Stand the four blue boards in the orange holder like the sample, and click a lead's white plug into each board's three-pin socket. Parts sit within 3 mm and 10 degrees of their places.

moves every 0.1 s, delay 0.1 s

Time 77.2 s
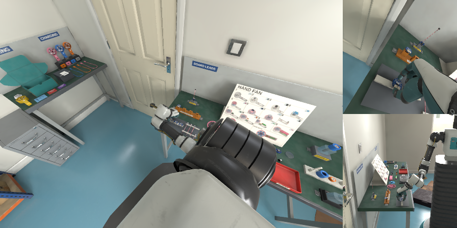C552 R502678376499600498557502582014t515527624i515568625m507544570r490540563l479540557e537630291 E452552

R519485511501499500500
R527484516502497499500
R536485519502495499500
R539486520503493498500
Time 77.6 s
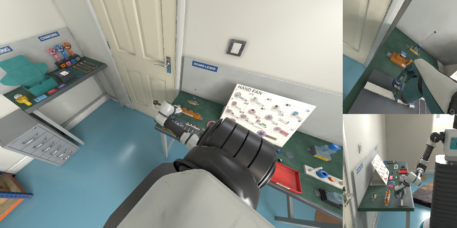C552 R506673380500600499557501582014t515527624i515568625m507544570r490540563l479540557e541628295 E452552

R540488521503493498500
R536490522503494498500
R528493524502496499500
R519497524
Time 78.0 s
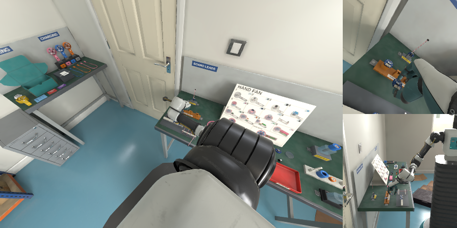C552 R526669391502600503547496588014t515527624i515568625m507544570r490540563l479540557e564617304 E452552

R512501520
R507504513
R503506506
R501506502
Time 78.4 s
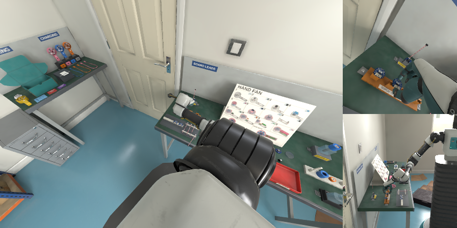C552 R531670398502600503547496588014t515527624i515568625m507544570r490540563l479540557e564615307 E452552

R500504500
R500502499
hold
hold
